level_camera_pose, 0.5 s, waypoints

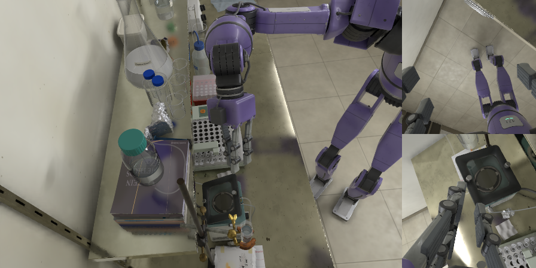R 18 639 364, 3 83 -56, -78 37 51, 20. L 397 484 295, 0 100 0, -74 0 67, 128. Camera 1787, -9 82 57, 99 11 0
R505660341503583444422537551020 L599621324500600500426500567128

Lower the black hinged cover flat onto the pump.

R501661327498582443422534552020
